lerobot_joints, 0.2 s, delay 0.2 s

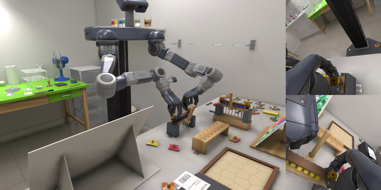R joints 34 63 -98 108 26 -86 83, 470 -76 112, 0 1 -100, 99 -11 0, 18, tips 17 29 125, 25 60 126, 7 65 127, -10 43 56, -22 42 51. L joints 16 64 -68 57 92 -105 -107, 470 72 113, 0 0 -100, 83 55 0, 19, tips 14 -28 125, 24 -60 125, 6 -63 125, -10 -43 56, -22 -42 51. Torso joints 615. Base. Camera 1007 -827 509, -69 66 -29, 70 72 -1
{"right_j1.pos": 33.5, "right_j2.pos": 63.5, "right_j3.pos": -97.5, "right_j4.pos": 107.8, "right_j5.pos": 25.6, "right_j6.pos": -85.8, "right_j7.pos": 82.8, "right_grip.pos": 19, "right_thumb_x.pos": 16.9, "right_thumb_y.pos": 29.4, "right_thumb_z.pos": 124.7, "right_index_x.pos": 24.9, "right_index_y.pos": 60.2, "right_index_z.pos": 125.9, "right_middle_x.pos": 6.9, "right_middle_y.pos": 64.5, "right_middle_z.pos": 126.6, "right_ring_x.pos": -10.5, "right_ring_y.pos": 42.6, "right_ring_z.pos": 56.1, "right_little_x.pos": -22.0, "right_little_y.pos": 41.6, "right_little_z.pos": 51.0, "left_j1.pos": 16.4, "left_j2.pos": 64.4, "left_j3.pos": -68.1, "left_j4.pos": 56.5, "left_j5.pos": 91.9, "left_j6.pos": -105.0, "left_j7.pos": -106.7, "left_grip.pos": 20, "left_thumb_x.pos": 14.1, "left_thumb_y.pos": -27.5, "left_thumb_z.pos": 124.7, "left_index_x.pos": 23.9, "left_index_y.pos": -59.9, "left_index_z.pos": 125.0, "left_middle_x.pos": 5.7, "left_middle_y.pos": -62.8, "left_middle_z.pos": 125.4, "left_ring_x.pos": -10.2, "left_ring_y.pos": -42.8, "left_ring_z.pos": 55.6, "left_little_x.pos": -21.9, "left_little_y.pos": -42.0, "left_little_z.pos": 50.9, "t1.pos": 614.8, "forward.pos": 0.0, "left.pos": 0.0, "turn_left.pos": 0.0}

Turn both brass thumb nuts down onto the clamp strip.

{"right_j1.pos": 46.2, "right_j2.pos": 75.5, "right_j3.pos": -104.8, "right_j4.pos": 105.9, "right_j5.pos": 52.2, "right_j6.pos": -47.3, "right_j7.pos": 33.3, "right_grip.pos": 34, "right_thumb_x.pos": 15.3, "right_thumb_y.pos": 22.4, "right_thumb_z.pos": 124.6, "right_index_x.pos": 23.9, "right_index_y.pos": 71.5, "right_index_z.pos": 125.2, "right_middle_x.pos": 6.8, "right_middle_y.pos": 71.5, "right_middle_z.pos": 125.5, "right_ring_x.pos": -10.5, "right_ring_y.pos": 42.6, "right_ring_z.pos": 59.1, "right_little_x.pos": -22.0, "right_little_y.pos": 40.6, "right_little_z.pos": 55.0, "left_j1.pos": 32.4, "left_j2.pos": 53.2, "left_j3.pos": -65.9, "left_j4.pos": 78.4, "left_j5.pos": 81.9, "left_j6.pos": -86.2, "left_j7.pos": -65.8, "left_grip.pos": 34, "left_thumb_x.pos": 15.0, "left_thumb_y.pos": -21.8, "left_thumb_z.pos": 124.6, "left_index_x.pos": 23.9, "left_index_y.pos": -70.7, "left_index_z.pos": 125.0, "left_middle_x.pos": 5.7, "left_middle_y.pos": -68.9, "left_middle_z.pos": 125.3, "left_ring_x.pos": -10.2, "left_ring_y.pos": -41.8, "left_ring_z.pos": 59.6, "left_little_x.pos": -20.9, "left_little_y.pos": -40.0, "left_little_z.pos": 53.9, "t1.pos": 614.8, "forward.pos": 0.0, "left.pos": 0.0, "turn_left.pos": 0.0}
